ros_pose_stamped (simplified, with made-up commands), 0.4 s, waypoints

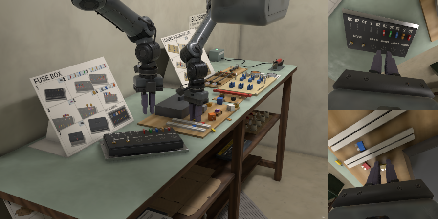R 265 -188 22, 0 0 -100, 97 -25 0, 19. L 301 141 151, 0 0 -100, -71 -70 0, 14. Base. Camera -436 1377 649, 45 -83 -33, -88 -48 1
right_pose: {position: {x: 0.2647, y: -0.1876, z: 0.0224}, orientation: {x: -0.790, y: -0.613, z: -0.001, w: 0.000}}
right_gripper: {position: 0.0186}
left_pose: {position: {x: 0.3007, y: 0.1405, z: 0.1514}, orientation: {x: -0.923, y: 0.386, z: 0.002, w: 0.001}}
left_gripper: {position: 0.0140}
base: {forward: 0.0000, left: 0.0000, turn_left: 0.000}

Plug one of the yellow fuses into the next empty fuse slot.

right_pose: {position: {x: 0.2644, y: -0.1912, z: 0.0224}, orientation: {x: -0.790, y: -0.613, z: -0.004, w: 0.003}}
right_gripper: {position: 0.0336}
left_pose: {position: {x: 0.3007, y: 0.1405, z: 0.1514}, orientation: {x: -0.923, y: 0.385, z: -0.001, w: 0.001}}
base: {forward: 0.0001, left: -0.0005, turn_left: 0.000}
